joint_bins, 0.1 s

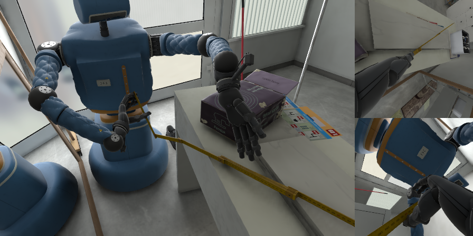R joints 104 3 -117 66 16 94 -15, 443 106 745, -44 90 4, -85 -43 31, 76, tips 14 0 123, 28 93 125, 6 92 125, -17 97 120. L joints 125 34 -99 52 94 -46 137, 911 290 908, 74 -64 -22, -27 -58 77, 27, tips 58 -103 74, 33 -140 100, 6 -153 102, -22 -144 97. Torso joints 86. Camera 1303 61 1264, -80 19 -57, 25 97 -2

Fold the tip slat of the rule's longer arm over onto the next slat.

126 126 130 119 131 136 142 199 128 128 128 128 128 128 128 128 128 128 128 128 128 128 128 128 128 128 128 74 128 128 128 128 128 128 128 127 127 128 128 128 128
